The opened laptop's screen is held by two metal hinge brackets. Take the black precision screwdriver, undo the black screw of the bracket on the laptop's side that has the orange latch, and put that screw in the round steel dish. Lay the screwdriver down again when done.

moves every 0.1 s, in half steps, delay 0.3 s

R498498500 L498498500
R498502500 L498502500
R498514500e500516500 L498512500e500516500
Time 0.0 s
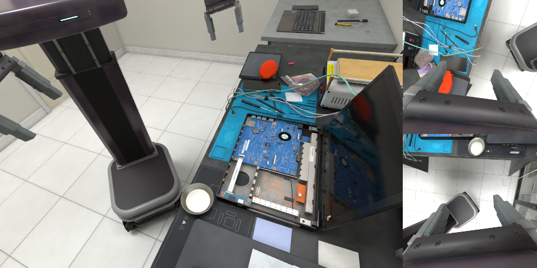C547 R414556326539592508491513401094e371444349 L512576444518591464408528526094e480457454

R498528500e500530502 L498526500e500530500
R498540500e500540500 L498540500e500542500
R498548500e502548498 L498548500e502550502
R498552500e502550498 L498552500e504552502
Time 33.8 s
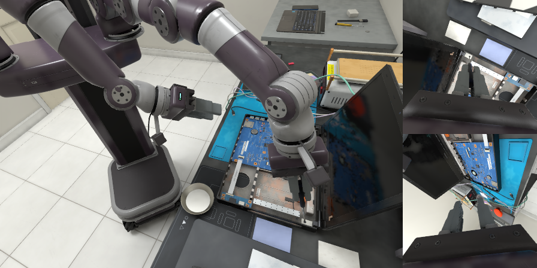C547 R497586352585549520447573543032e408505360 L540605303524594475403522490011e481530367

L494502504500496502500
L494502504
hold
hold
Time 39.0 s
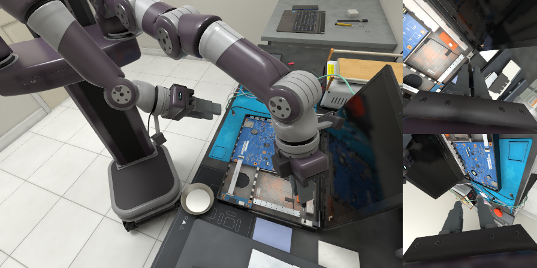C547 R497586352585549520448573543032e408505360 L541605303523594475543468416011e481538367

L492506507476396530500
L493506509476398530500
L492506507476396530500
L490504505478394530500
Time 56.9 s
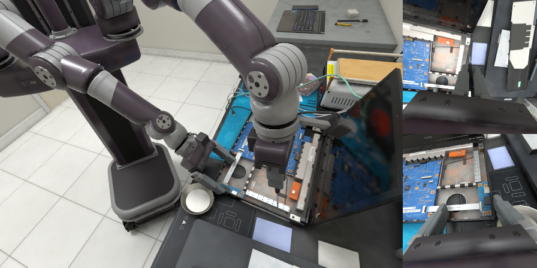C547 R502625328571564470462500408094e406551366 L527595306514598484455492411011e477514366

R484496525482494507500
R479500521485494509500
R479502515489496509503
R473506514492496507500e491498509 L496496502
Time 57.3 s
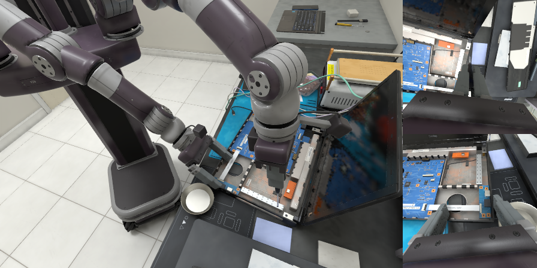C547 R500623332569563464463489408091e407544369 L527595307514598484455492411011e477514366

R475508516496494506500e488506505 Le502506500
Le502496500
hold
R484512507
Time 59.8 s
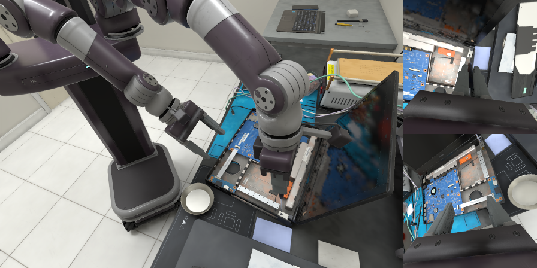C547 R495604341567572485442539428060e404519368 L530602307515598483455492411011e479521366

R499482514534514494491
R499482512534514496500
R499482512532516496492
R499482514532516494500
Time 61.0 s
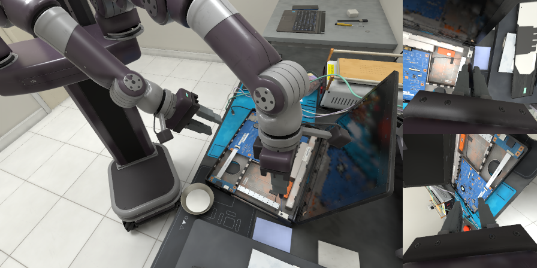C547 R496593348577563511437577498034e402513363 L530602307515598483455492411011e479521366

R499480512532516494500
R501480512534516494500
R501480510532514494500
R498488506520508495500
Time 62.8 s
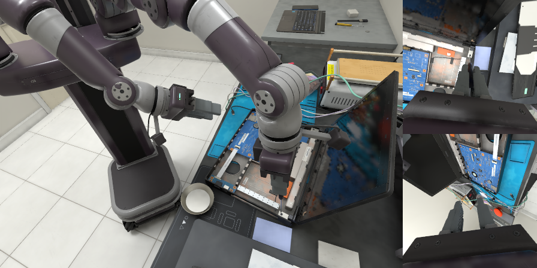C547 R497586353585549520448573543031e401512362 L530604307514598484455492411011e479524365

L496506502495456508500
L494506504487414515500
R500498500 L494506504485396519500
L496506504485394521500
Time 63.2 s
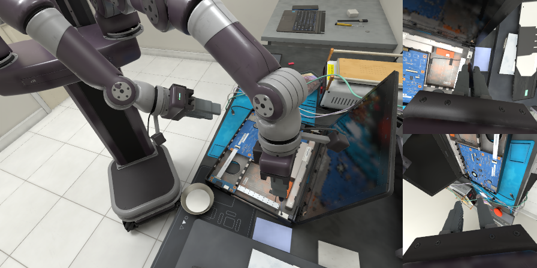C547 R497586353585549520448573543031e401512362 L530605306515598484460491409011e479525365

L496506504485392521500
L494506504485390521500
L494506504485390521500
L496506504485392521500
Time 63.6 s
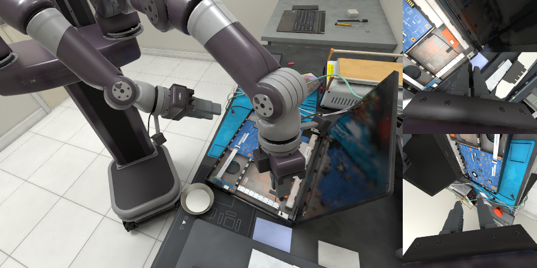C547 R497586353585549520448573543031e401512362 L531605307515597483536479409011e479524365

L496506504485394521500
L494506504485392521500
L492506505485390519500
L494506504485390521500
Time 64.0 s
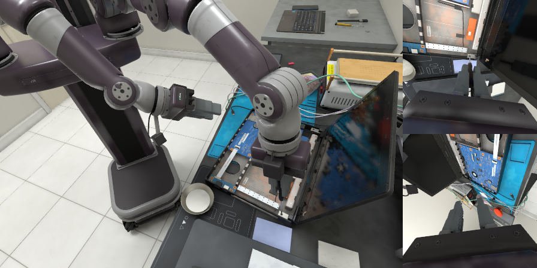C547 R497586353585549520448573543031e401512362 L531605307515597483592480467011e479524365

L494506504485392521500
L494506504485392521500
L496506504485392521500
L496506504485392521500
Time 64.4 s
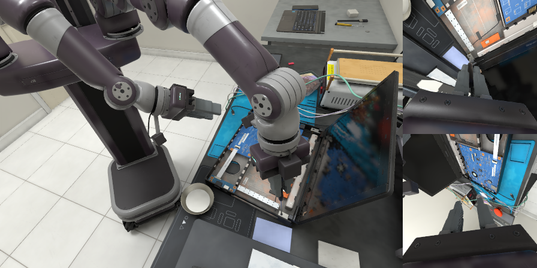C547 R497586353585549520448573543031e401512362 L530605307515597483588495547011e479523365

L496506504485392521500
L494508504485392519500
L492508505485390519500
L492508505485392519500
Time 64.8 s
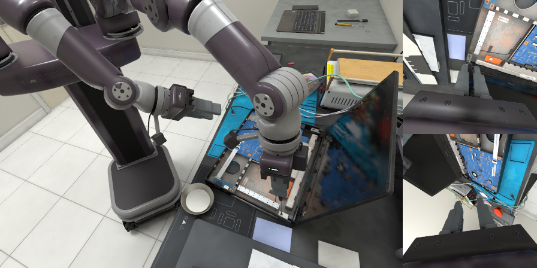C547 R497586353585549520448573543031e401512362 L531605307515597483526513596011e479524365

L494506504485392521500
L494506504485392521500
L496508504485392521500
L496506504485390521500
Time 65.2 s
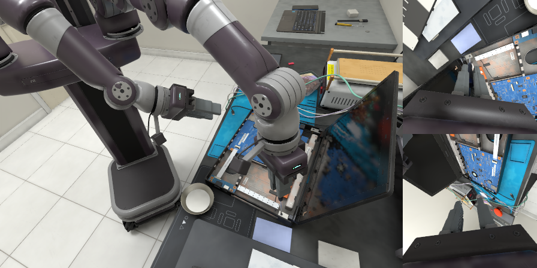C547 R497586353585549520448573543031e401512362 L530605307516597483446523581011e479523365

L496506504485392521500
L496506504487400519500
L496504502493436513500
L496504502498476504500
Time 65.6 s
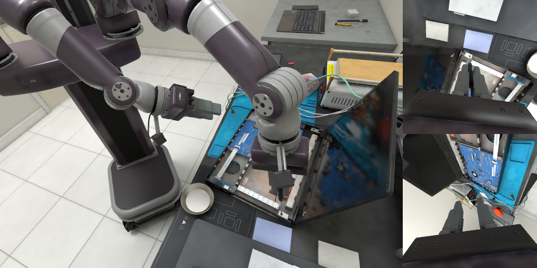C547 R497586353585549520448573543031e401512362 L530605307515597483402517514011e479524365

hold
L496504502
hold
hold
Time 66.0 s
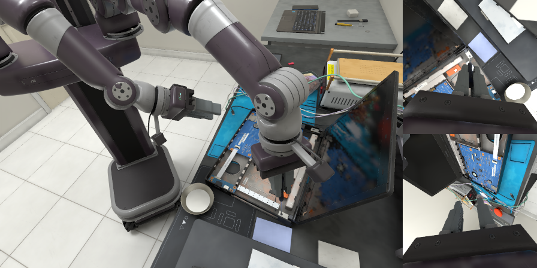C547 R497586353585549520448573543031e401512362 L530605307515597483404510475011e479524365

L494484504
L492466507502508500500
L492470505507546491500
L494486504513584485500
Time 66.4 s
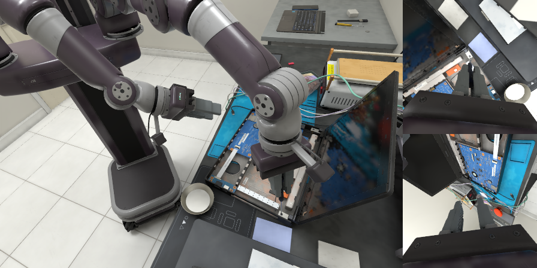C547 R497586353585549520448573543031e401512362 L530604307515598483404510475011e479523365

L496496504515604483500
L498498502515606483500
L496498502515606481500
L496496502515606481500
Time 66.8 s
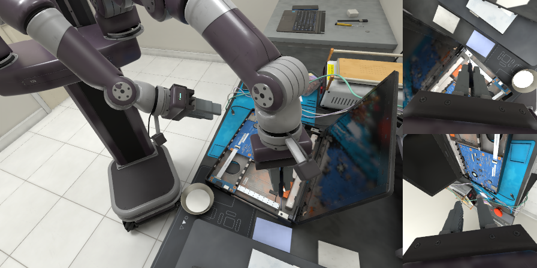C547 R497586353585549520448573543031e401512362 L530600307515598484403518519011e478519366

L498496502515608483500
L498496504515606483500
L498498504515606481500
L498498502515606481500
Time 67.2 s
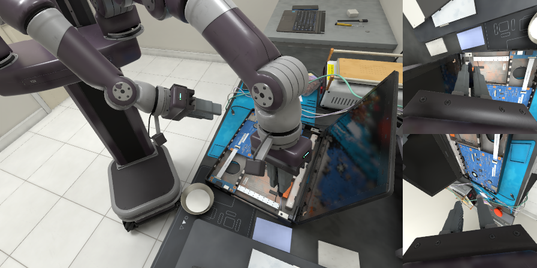C547 R497586353585549520448573543031e401512362 L530600307515598484451522584011e478519366

L496496500517608481500
L496496500517608481500
L496498502515606481500
L498498502515606481500
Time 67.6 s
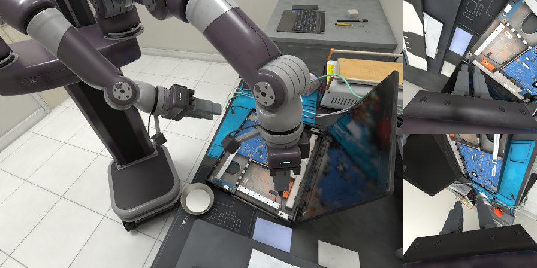C547 R497586353585549520448573543031e401512362 L530600307514598483531512594011e478519366

L498496504515608481500
L496496502517608481500
L496496500517608481500
L498498502515608481500
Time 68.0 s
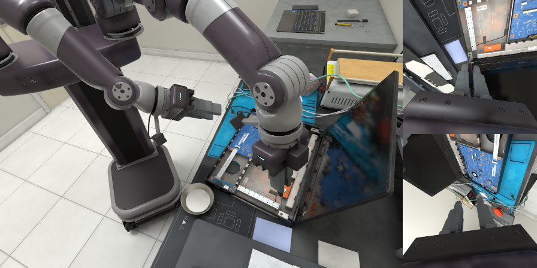C547 R497586353585549520448573543031e401512362 L530600307514598483590494543011e478519366

L498498500515608481500
L498498500515606481500
L496496500515606481500
L496496502515608481500
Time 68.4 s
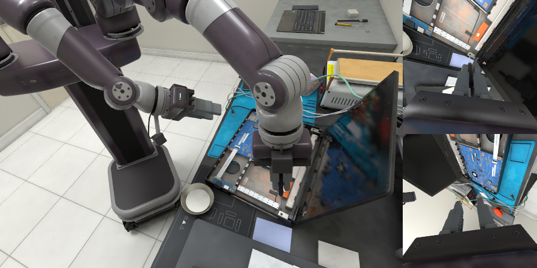C547 R497586352585549520448573543031e401512362 L530600307514598483591480463011e479519366

L496496502515608481500
L498498502515608481500
L498498502515608481500
L496498500515600481500
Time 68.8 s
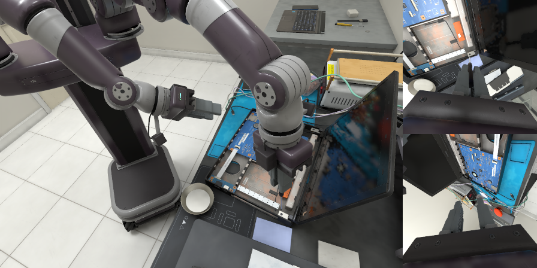C547 R497586352585549520448573543031e401512362 L530600307514598484532480408011e478519366

L496504498509562487500
L498508500502522496500
L500506502
hold
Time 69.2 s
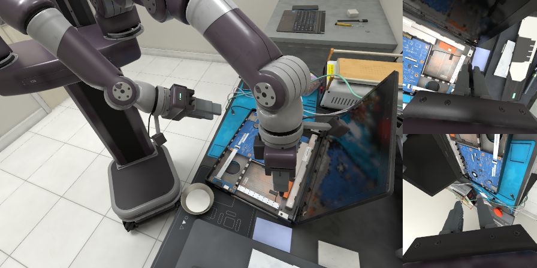C547 R497586353585549520448573543031e401512362 L530600307515598484458491410011e478520366

L496498502
hold
hold
L498504500
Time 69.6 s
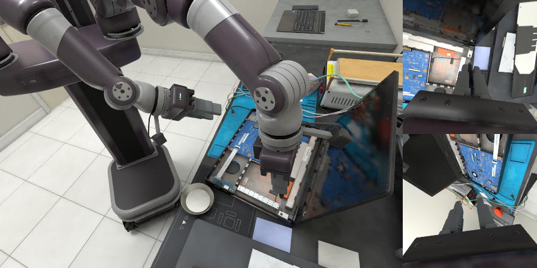C547 R497586353585549520448573543031e401512362 L530602307514598483454492411011e479521366

L498510500
L500510500
L500508500
L498506500
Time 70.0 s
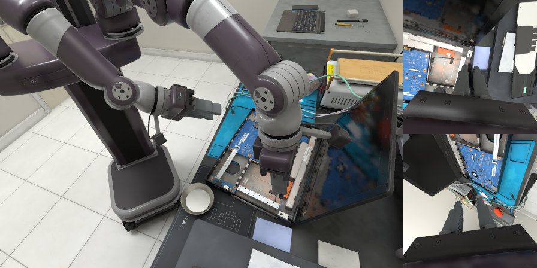C547 R497586353585549520448573543031e401512362 L530603307514598483454492411011e479523366

L494506500500492500500
L494506502495454508500
L494506504487416515500
L494506506483396519500
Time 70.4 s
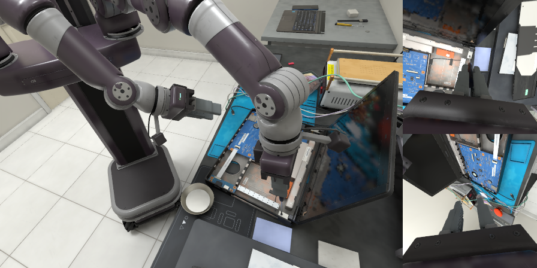C547 R497586353585549520448573543031e401512362 L531605306515597483455492411011e479525365

L494506504485392521500
L494506504485394521500
L494506504485392521500
L494506504485390521500
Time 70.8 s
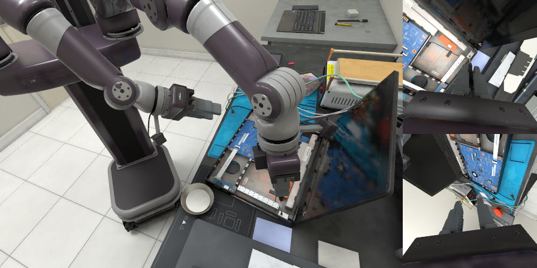C547 R497586353585549520448573543031e401512362 L530605307516597482517480403011e479524365

L494506504485392521500
L494506504485392521500
L494506504485392521500
L494506504485392521500
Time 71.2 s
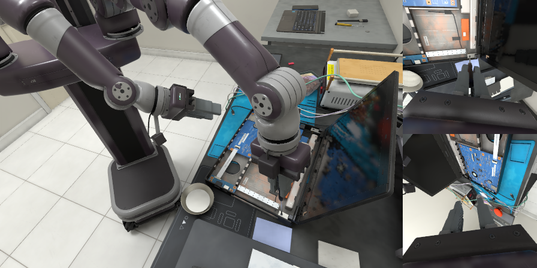C547 R497586353585549520448573543031e401512362 L530605307516597483583478449011e479523365

L494508506483390521500
L494508506483390521500
L494506504485392521500
L494508504485394521500
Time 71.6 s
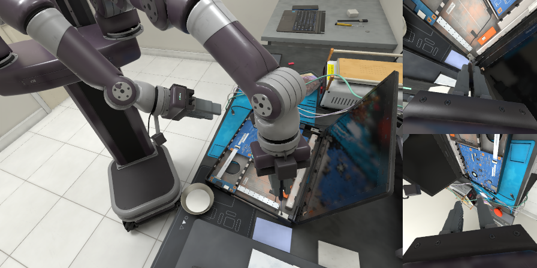C547 R497586353585549520448573543031e401512362 L530605307516597483595490528011e479523366

L494508504485392521500
L494506504485392521500
L494508504485392521500
L494508504485392521500
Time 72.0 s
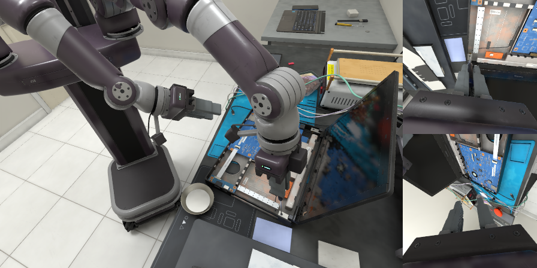C547 R497586353585549520448573543031e401512362 L530605307516597482545509589011e479523366

L494506504485390521500
L494508504485390521500
L494508504485392521500
L494506504485392521500
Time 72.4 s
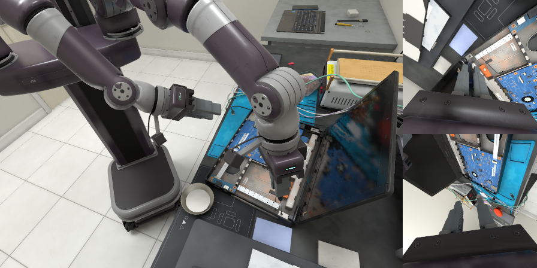C547 R497586353585549520448573543031e401512362 L530605307516597483476521595011e479523366

L494506504485390521500
L494508504485390521500
L494506504485398519500
L496504502493438513500
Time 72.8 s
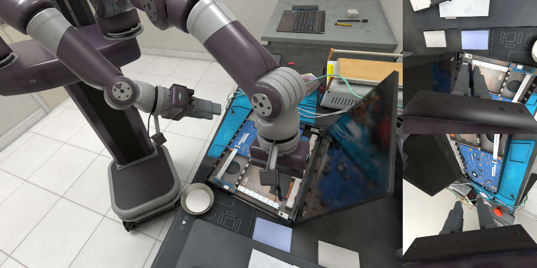C547 R497586353585549520448573543031e401512362 L530605307515597483408521534011e479523365

L496504502498478506500
hold
hold
L494484504
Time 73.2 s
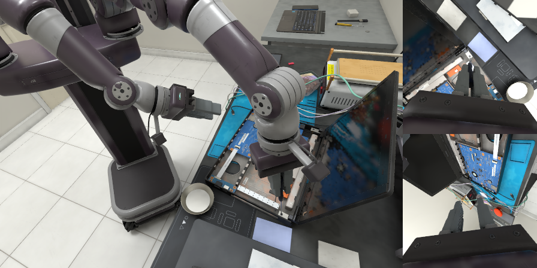C547 R497586353585549520448573543031e401512362 L530605306515597483403511476011e479524365

L492468507502506500500
L494470504508544493500
L494484504513586485500
L494494504515604481500
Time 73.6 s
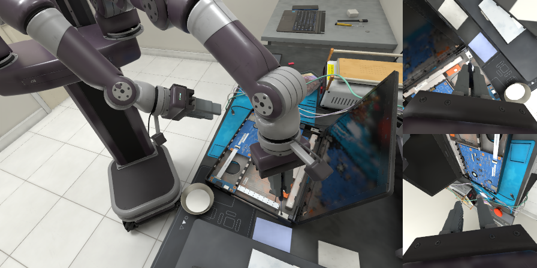C547 R497587352585549520448573543031e401512362 L530603307515597483403511476011e478520366

L496498502515604481500
L496498500517606481500
L498498500517608481500
L496498502517608481500
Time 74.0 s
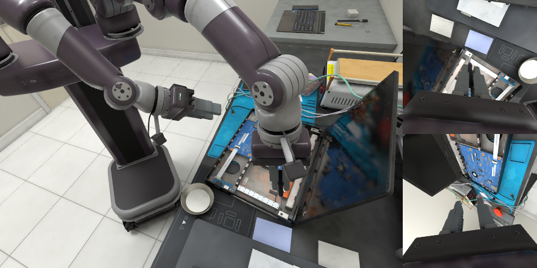C547 R497586353585549520448573543031e401512362 L530600307515597483410520538011e478518366

L496498506515608481500
L498496504515606483500
L500496500517606483500
L498498500517608481500
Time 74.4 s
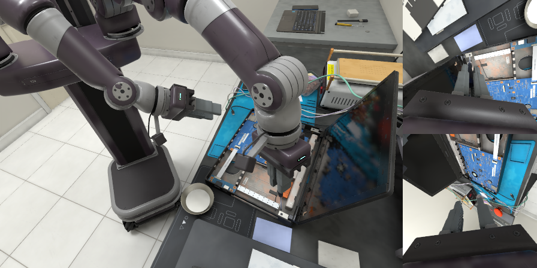C547 R497586352585549520448573543031e401512362 L530600307515597483470521593011e478518366

L498498502515606481500
L498494502515608481500
L498496504515608481500
L498498502515606481500
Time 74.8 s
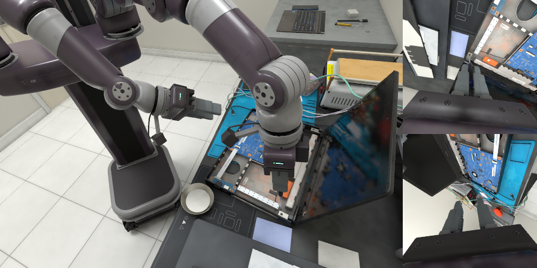C547 R497586352585549520448573543031e401512362 L530600307514598483549507587011e478519366

L498498500517608481500
L494496500517608479500
L496496500515608479500
L498496502515608481500
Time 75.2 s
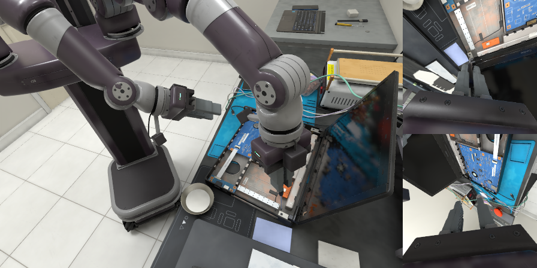C547 R497586353585549520448573543031e401512362 L530600307514598483597490524011e479520366

L496498502517606481500
L498498502515606481500
L496496500515608481500
L496496500515608481500
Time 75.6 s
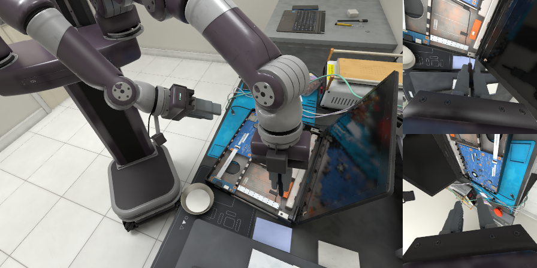C547 R497586353585549520448573543031e401512362 L530600307514598483581479445011e478519366

L496496502515606481500
L498498502515606481500
L496498500515600481500
L498504500509562489500
